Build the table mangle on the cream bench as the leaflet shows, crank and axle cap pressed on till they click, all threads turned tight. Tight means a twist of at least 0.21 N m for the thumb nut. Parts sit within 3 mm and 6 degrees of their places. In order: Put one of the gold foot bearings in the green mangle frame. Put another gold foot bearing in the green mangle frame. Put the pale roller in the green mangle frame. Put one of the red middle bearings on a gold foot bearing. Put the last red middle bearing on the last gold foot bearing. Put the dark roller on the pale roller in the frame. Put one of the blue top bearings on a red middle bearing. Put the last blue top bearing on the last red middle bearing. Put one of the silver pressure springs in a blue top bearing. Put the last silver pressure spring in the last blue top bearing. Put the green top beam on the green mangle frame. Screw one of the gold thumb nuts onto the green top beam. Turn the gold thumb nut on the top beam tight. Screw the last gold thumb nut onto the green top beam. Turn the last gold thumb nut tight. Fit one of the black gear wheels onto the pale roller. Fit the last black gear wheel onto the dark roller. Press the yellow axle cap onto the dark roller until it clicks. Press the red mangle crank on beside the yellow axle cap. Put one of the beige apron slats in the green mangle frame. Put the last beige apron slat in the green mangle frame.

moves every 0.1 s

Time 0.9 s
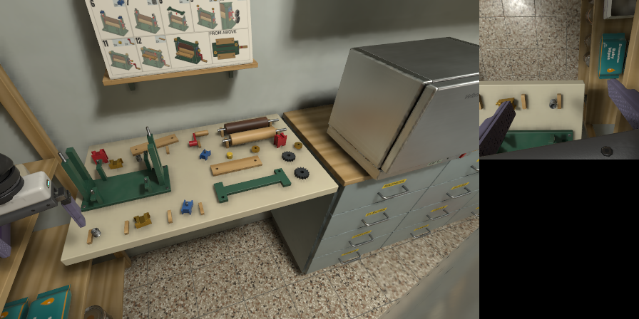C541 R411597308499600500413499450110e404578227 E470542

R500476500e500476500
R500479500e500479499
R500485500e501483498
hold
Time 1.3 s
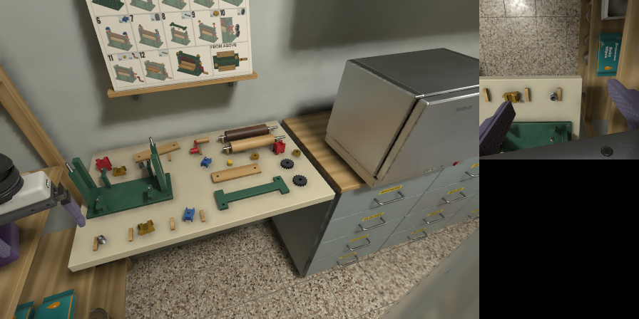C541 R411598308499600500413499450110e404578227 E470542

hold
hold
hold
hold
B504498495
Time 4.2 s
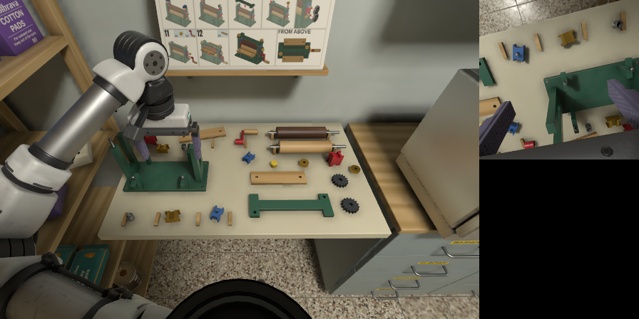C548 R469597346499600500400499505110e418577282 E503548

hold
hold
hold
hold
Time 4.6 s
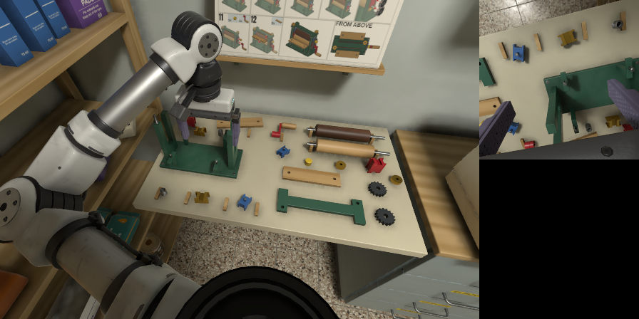C549 R485596350499600500402499519110e426576293 E510550

hold
hold
R481493490499497499460
R464487481498494497460e478465453
R461487479496488494460e477453444
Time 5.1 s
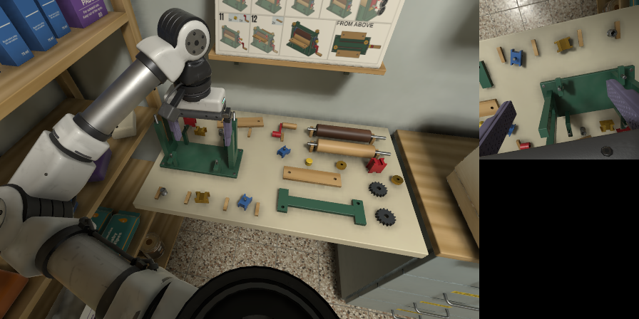C550 R478594346501600499401501515100e422572285 E510550

R472491484495484493460e486456454
R485497491494483491460e495470471
R491500496494482491464e498472476
R495501497494482491500e499484484
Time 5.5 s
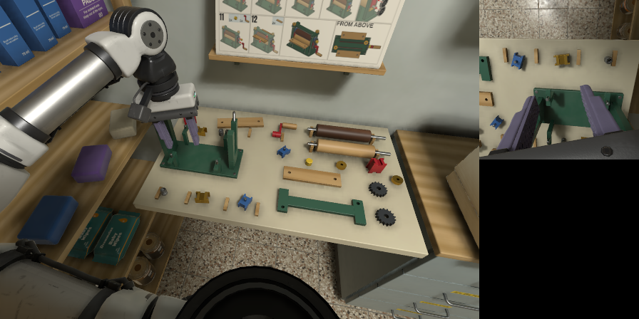C549 R470592342513599492401513492043e418557270 E510550

R497501497494482492500
R499502498494482492500
R499502499494482491500
R499502499494482491500
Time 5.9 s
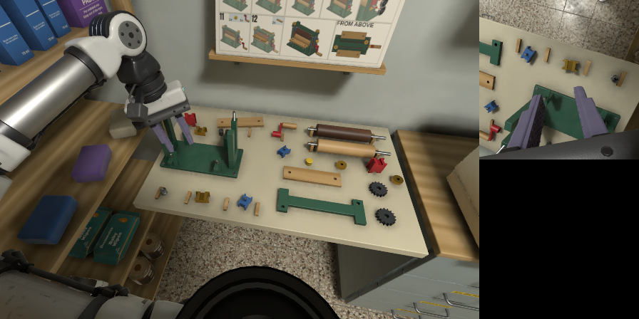C549 R470592341527596489409522466035e417557267 E510550

R499502499494482491500
R499503500493482491500
R499504500493482491500
R499506500493483492500e497506489
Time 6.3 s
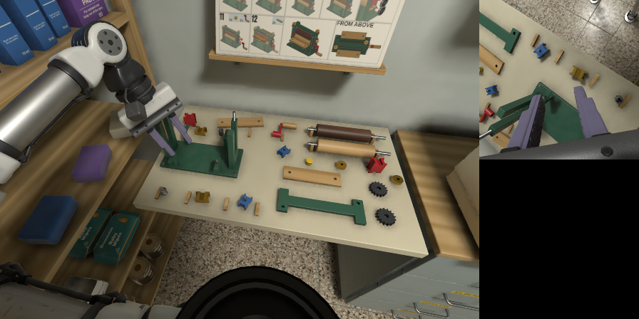C549 R469593341541590489424528442035e416561263 E510550

R499507500493483492500
R499510499493483491500
R499514499492483491500
R500518499491483491500
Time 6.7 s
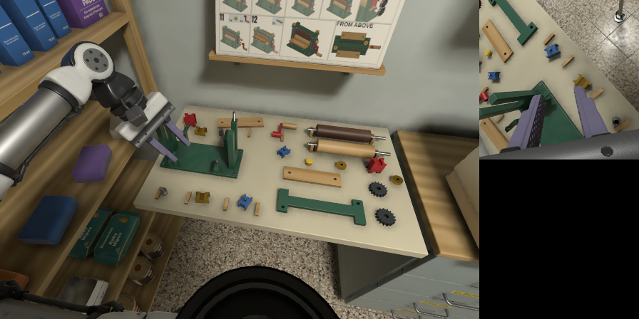C549 R469598341554584492443529423035e415565259 E510550

R500521500491483492500
R500527500490484492500e498525491
R500532499489485491500
R500538499488486491500
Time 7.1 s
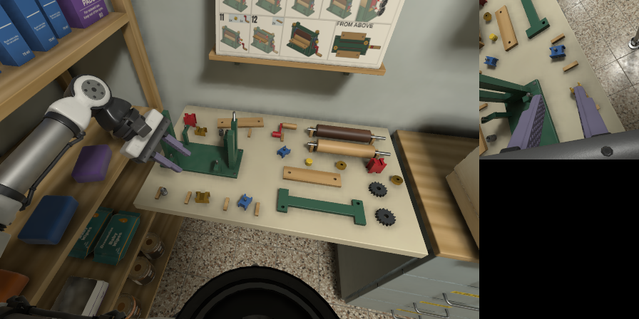C549 R469608340565576494466522409035e414574255 E510550

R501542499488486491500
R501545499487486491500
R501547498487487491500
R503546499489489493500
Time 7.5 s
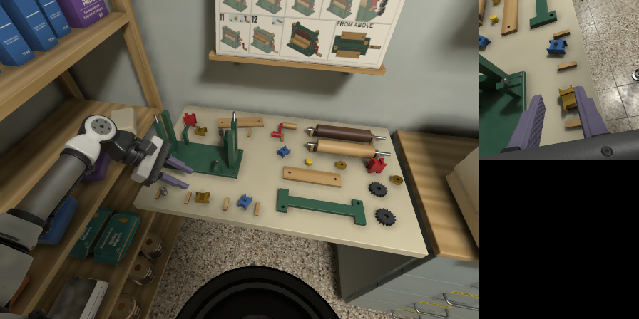C549 R469625340575565495486508401035e415586253 E510550

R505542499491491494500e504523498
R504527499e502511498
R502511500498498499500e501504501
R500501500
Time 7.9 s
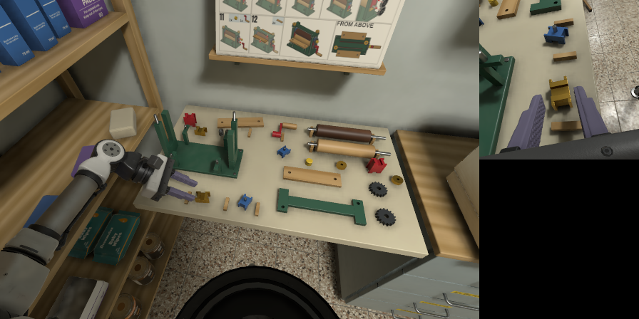C549 R471637340579561496495500400035e416592252 E510550

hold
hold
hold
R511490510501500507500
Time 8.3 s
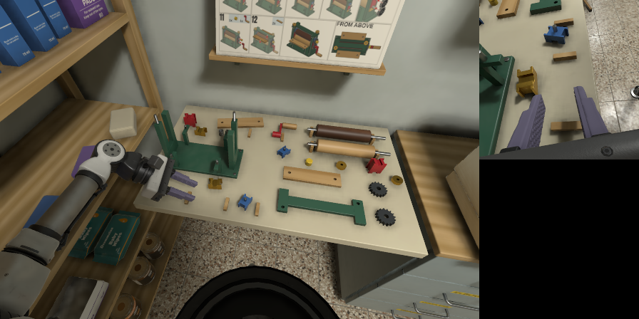C549 R471637340579561496495500400035e416593252 E510550

R519484520501500513500
R515493526501500516500
R501509524501499514500
R495511516501499509500
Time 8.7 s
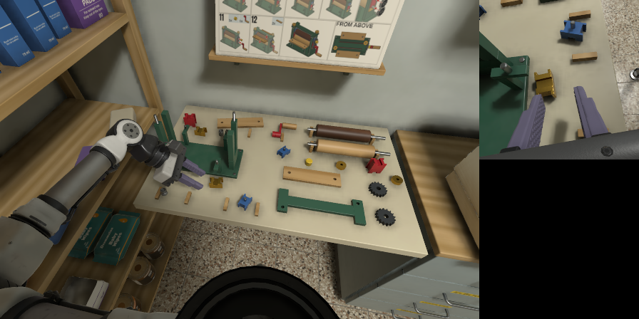C549 R475635348566575497495500400035e416584262 E510550

R497505507
hold
hold
R505505503
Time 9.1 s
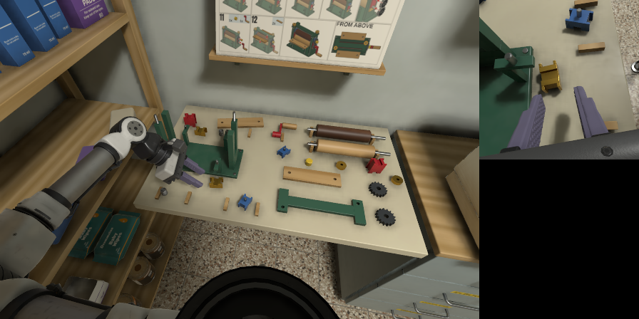C549 R475637350564577498495501400035e416583264 E510550

R511510506499500500500
R517516507
R519519505499501500500
R516516502
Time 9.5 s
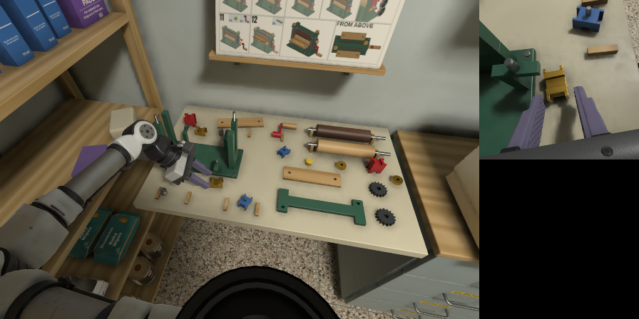C549 R481642352564577496495499400035e417586268 E510550

R510511501
R505505500
hold
R500500500
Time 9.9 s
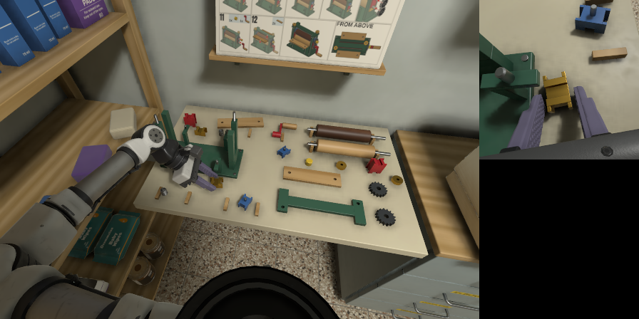C549 R483645352564577496494499400035e418587270 E510550

R499500500500500500464
hold
hold
hold
hold
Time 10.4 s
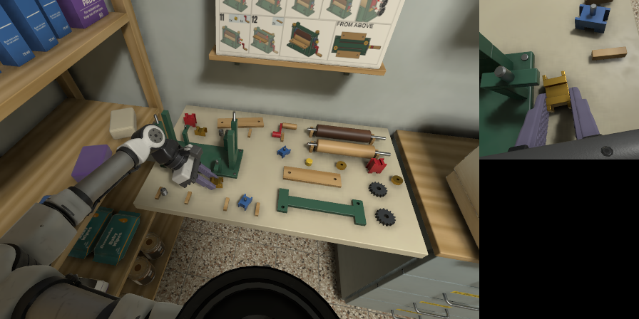C549 R483645352564577496494499400025e418587269 E510550

hold
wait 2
R497487499
R492474495
R484465481
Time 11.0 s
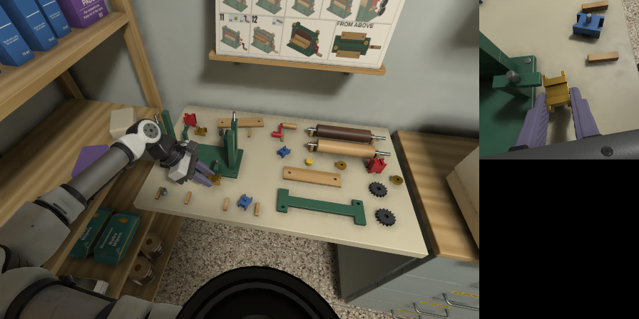C549 R481639351564577496494499400025e417585268 E510550

R479464467
R476465458
R477466456500499500500e495478449
R483465460499494500500
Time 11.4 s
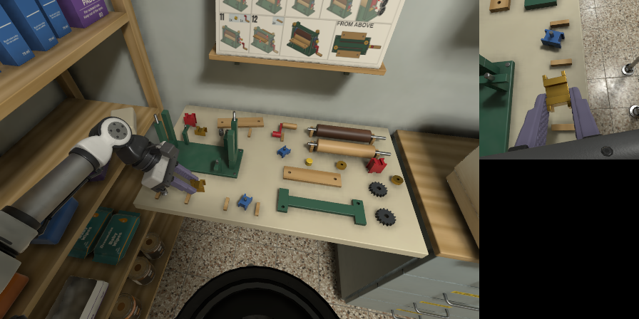C549 R472625335563577497496500400025e414576251 E510550

R491464467499489501500
R503469484499484502500
R513477499499481502500
R521484511499480502500
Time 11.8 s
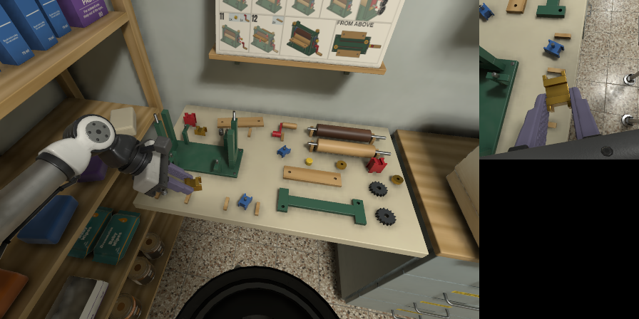C549 R474613330560579510519498402025e415567236 E510550

R523487517499480502500
R525489520500480502500
R525490522500479502500
R526491522500479502500
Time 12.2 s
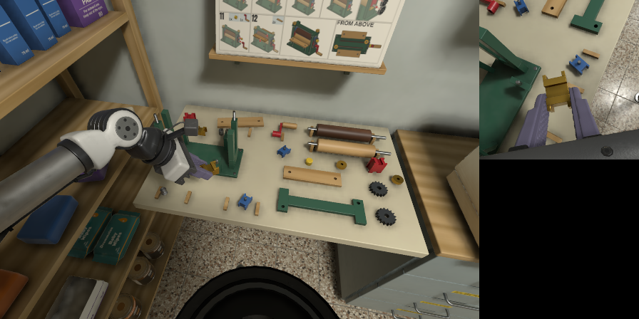C549 R484609338552582526546499411025e416556239 E510550

R526491523499479502500
R524490523500479502500e509465525
R522489524500479502500e507477528
R519488525501480501500e504488527
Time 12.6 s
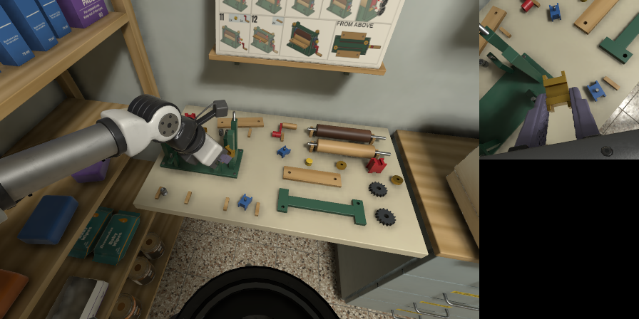C549 R494606347540583539570500428025e419543249 E510550

R515487526501479500500e504493528
R510485527502479499500e503499527
R507484528503479498500e501505526
R503483530504479498500e500512528
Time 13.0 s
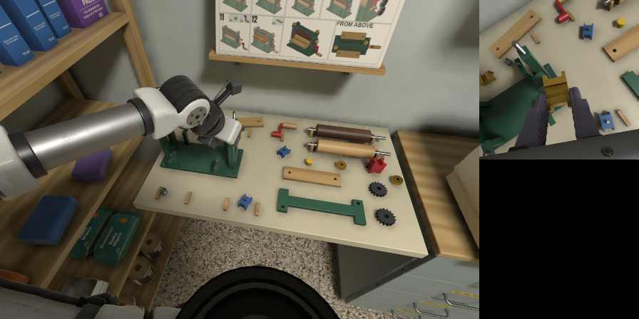C549 R498600358528582551587501451025e421542260 E510550

R501483531504479498500e500514529
R499487531504479497500e504506528
R499495528504481497500
R499510520503486498500
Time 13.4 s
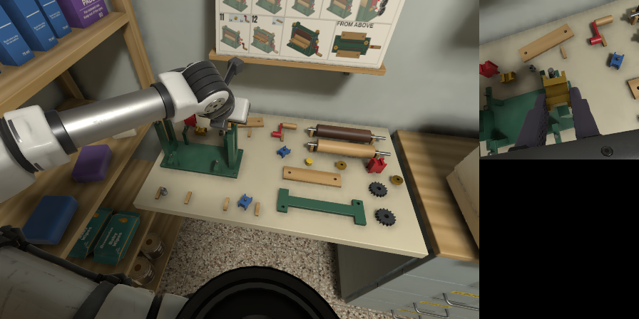C549 R498597370515578561597500476025e422544271 E510550

R499522511502492499500
R499519504
R500508501
hold
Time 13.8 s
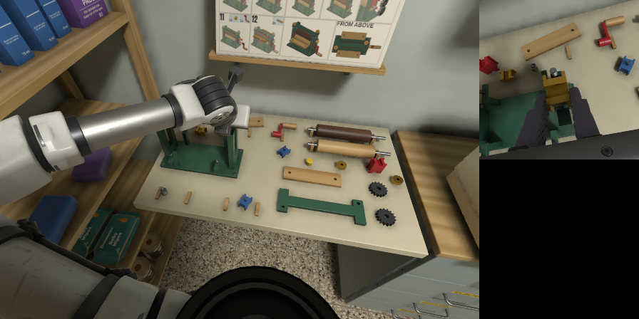C549 R497603372512577563598500481025e423547275 E510550

hold
hold
R500503499500499500500
R500506498
R500507498
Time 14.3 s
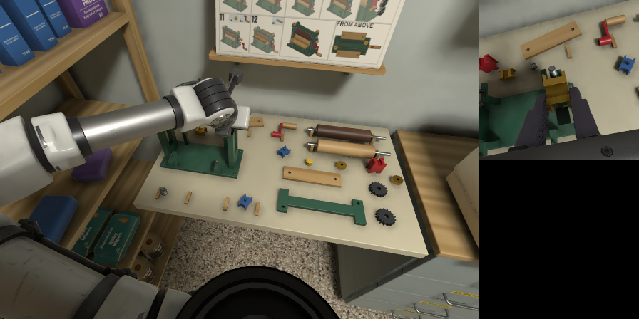C549 R497604371512577563598500482025e422547276 E510550

R499506499
hold
R500501500
hold
hold
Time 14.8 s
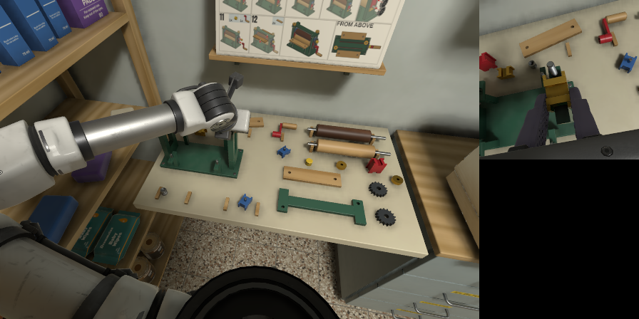C549 R497605371512577563598500482025e422548276 E510550

R500514500
R500529500
R500539500
R500539500
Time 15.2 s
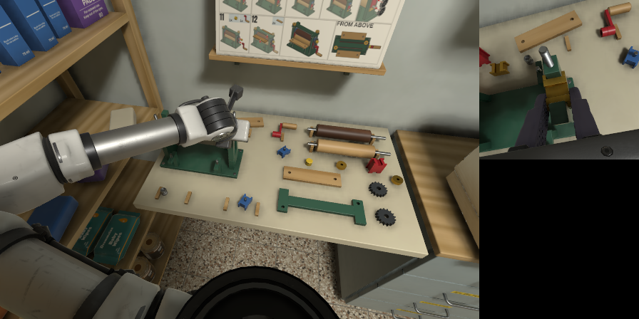C549 R497615371512577563598500482025e421554278 E510550

R500539499e498525507
R500538499e499523507
R500530500
R501520500500500500510
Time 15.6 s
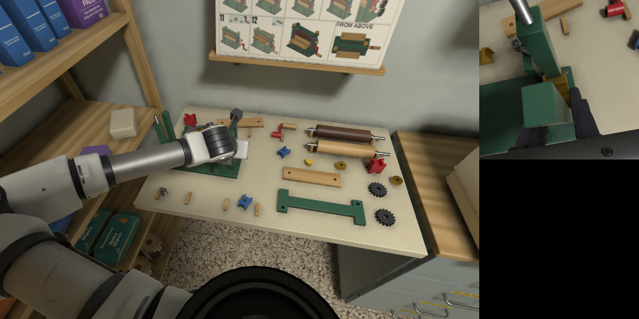C549 R497630371512577563598500482025e421564280 E510550

R500509499500500500506
R500502499
hold
hold
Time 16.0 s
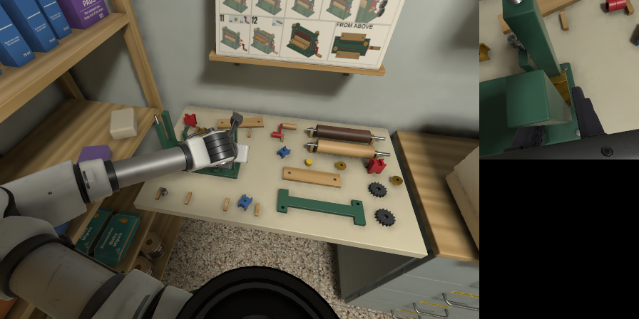C549 R497632371512577563598500482031e420566281 E510550

hold
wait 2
R499492494500500500519
R497483486
R493472478
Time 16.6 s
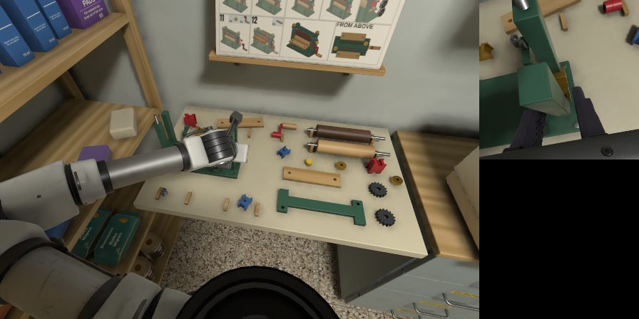C549 R497628368512577563598500482039e420564278 E510550

R489465474499500500500
R481459475497500501500
R472457479496500501500
R464458490494500501500
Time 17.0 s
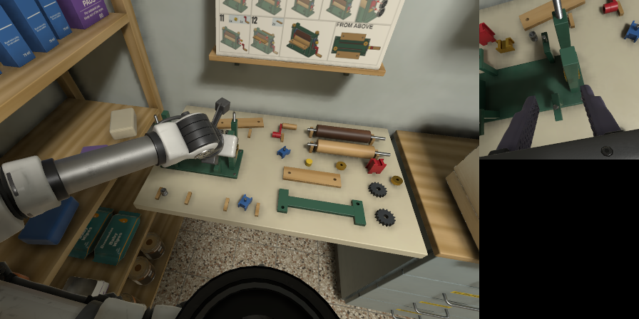C549 R488612358511579560598500482050e418550263 E510550

R461462503492500502500e502485476
R465472523489501502500e503497508
R471483539487501502500e506500535
R476490551487500502500
